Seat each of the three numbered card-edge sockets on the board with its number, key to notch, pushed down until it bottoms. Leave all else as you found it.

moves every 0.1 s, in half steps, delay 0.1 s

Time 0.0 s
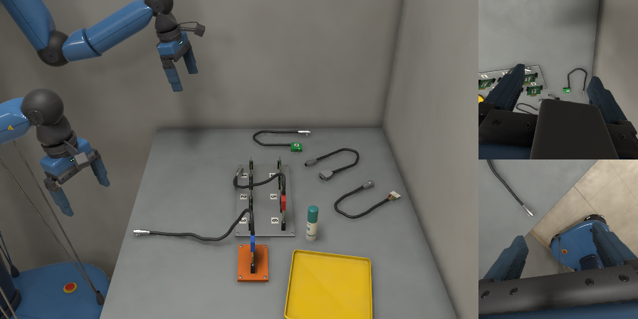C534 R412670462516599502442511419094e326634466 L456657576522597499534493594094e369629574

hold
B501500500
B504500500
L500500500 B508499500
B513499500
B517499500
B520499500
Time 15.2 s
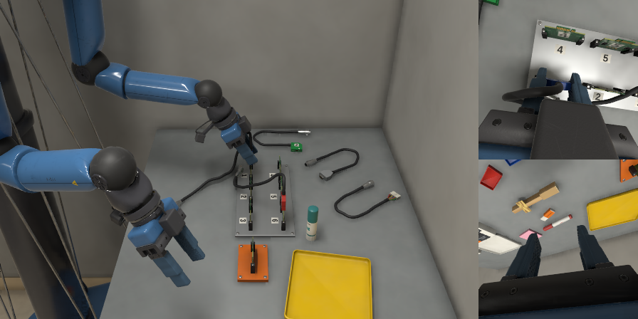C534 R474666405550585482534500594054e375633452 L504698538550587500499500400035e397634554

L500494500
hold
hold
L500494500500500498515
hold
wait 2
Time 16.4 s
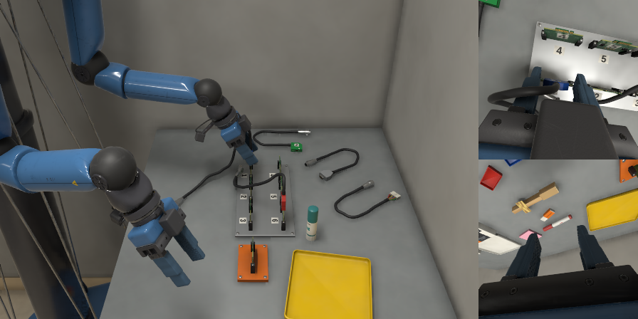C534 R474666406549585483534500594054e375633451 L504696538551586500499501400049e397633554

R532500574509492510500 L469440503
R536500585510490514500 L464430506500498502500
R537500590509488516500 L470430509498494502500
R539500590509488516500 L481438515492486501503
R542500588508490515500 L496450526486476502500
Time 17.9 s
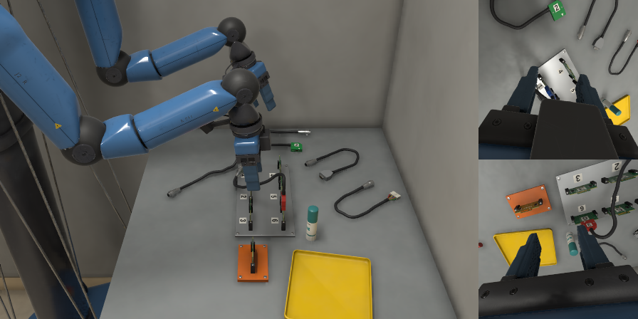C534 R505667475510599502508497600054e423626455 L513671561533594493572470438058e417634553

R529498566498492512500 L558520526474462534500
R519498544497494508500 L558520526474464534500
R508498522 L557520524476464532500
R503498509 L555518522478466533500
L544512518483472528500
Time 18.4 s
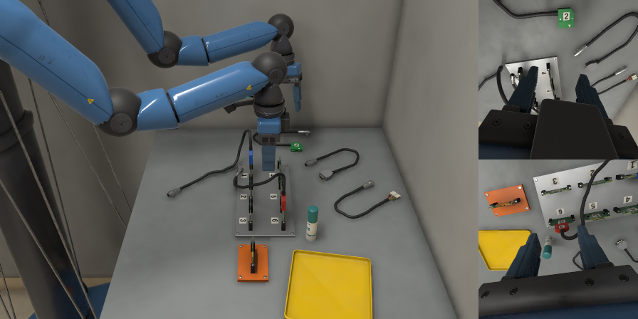C534 R512667490500600499502501600054e437616464 L532678568505596473597489478058e455620565

L529508511489480518500
L513506506494488509500
hold
L500498502
hold
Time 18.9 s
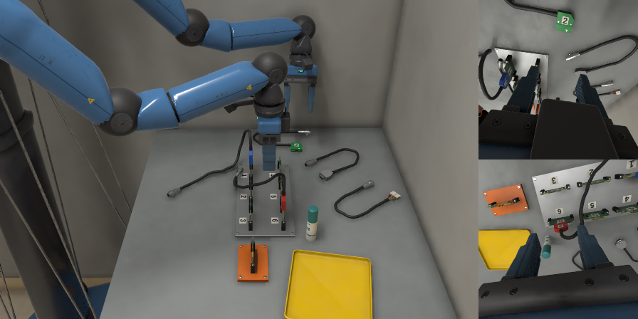C534 R512667490500600500502500600054e437617464 L538680571497594466600501492058e464614568

hold
R500504500 L500504498
R500516500e502514500 L500516498e500516500
R500530500e502532500 L500530500e500534500
R500542500e502542500 L498544500e500542500
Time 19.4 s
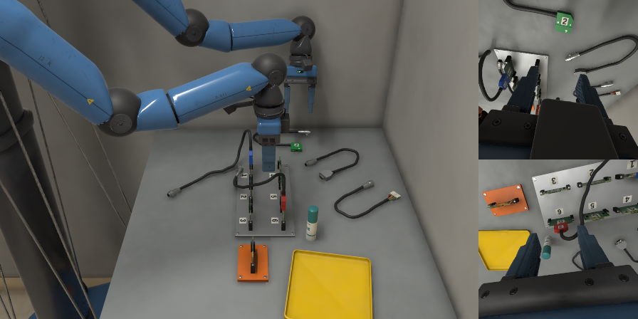C534 R512669490500600500502500600054e437620464 L538682571497594466600500492058e464617568

R500550500e500540500 L500552500e502540500
R500546500e500540500 L500546500e502538500
R498542500e502538500 L500540500e500540500
R500536500e502538500 L498536500e500540500
R498538500e502538500 L498536500e500540500
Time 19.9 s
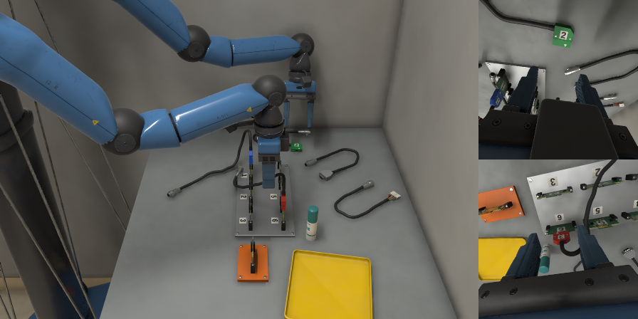C534 R512681490500600500502500600054e437629464 L538694571497594466600500492058e464626568

R500536500e502538500 L500536500e500538500
R500534500e502538500 L500534500e500538500
R500522500e502538500 L500524500e498540500
R498510500
hold
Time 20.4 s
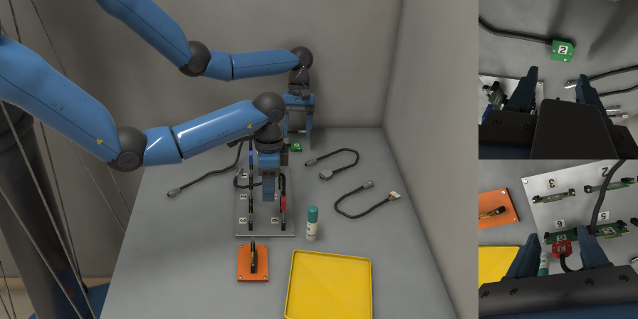C534 R512691490500600500502500600054e437641464 L538704571497594466600500492058e463638568

hold
hold
R500500500
R502502498
R508512499
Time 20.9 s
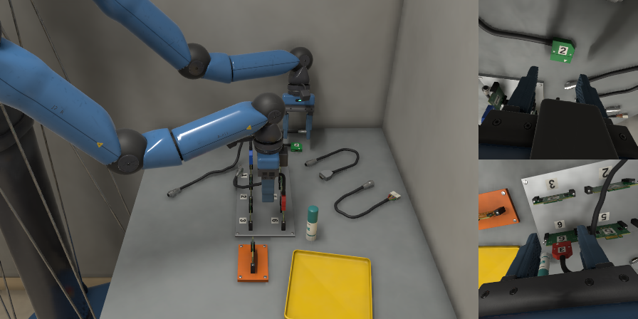C534 R512690490500600500502500600054e437640464 L538703571497594466600500492058e463637568

R512522500
R520530499
R531530499502500500496
R533522499
R529512499
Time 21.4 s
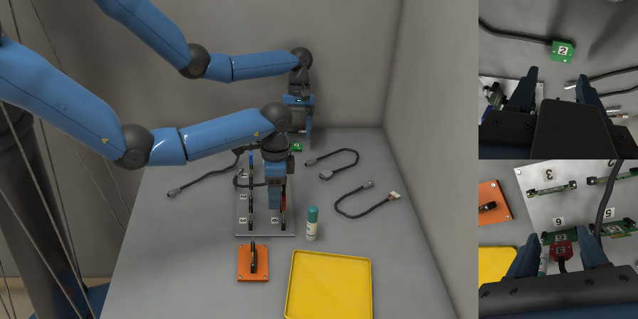C534 R518697490500600500502500600053e443635465 L538703571497594466600500492058e463637568

R520506499
R512504500
hold
R502500500
R502500500498500500460
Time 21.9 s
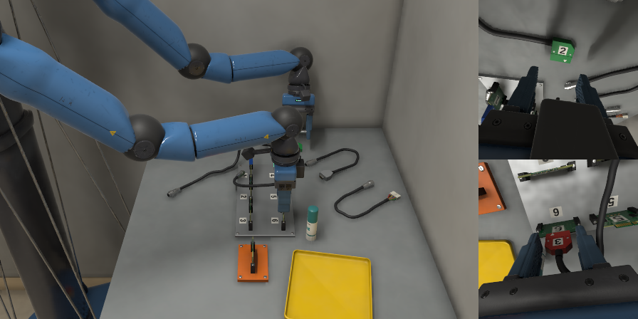C534 R521699489500600501502499600050e446633465 L538703571497594466600500492058e463637568

R502500500498500500460
R500502500500500500460
hold
R500500500500502500461
R500500500
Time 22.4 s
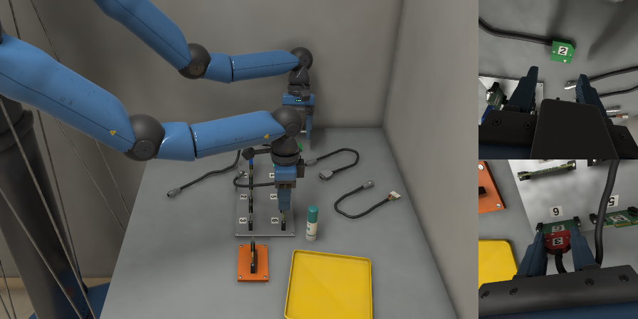C534 R522699490500600500502500600035e446633465 L538703571497594466600500492058e463637568

hold
hold
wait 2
R500496500
R500492500
R500484500
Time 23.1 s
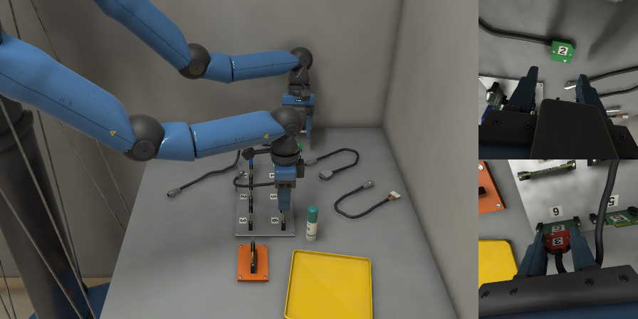C534 R522699490501600500502500600035e445633465 L538703571497594466600500492058e463637568

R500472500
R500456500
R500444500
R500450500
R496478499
